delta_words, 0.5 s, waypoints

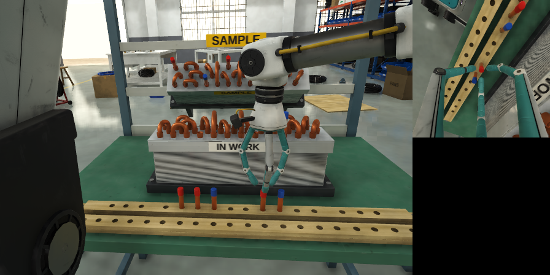R 129 336 550, 0 100 0, 9 0 100, 30, tips 0 -22 199, 19 11 199, -18 11 199. Base. Camera 405, -1 36 93, 100 3 0

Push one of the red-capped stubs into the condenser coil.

R down 24 away 1 tipaway 0 close 1i500500500m500500500
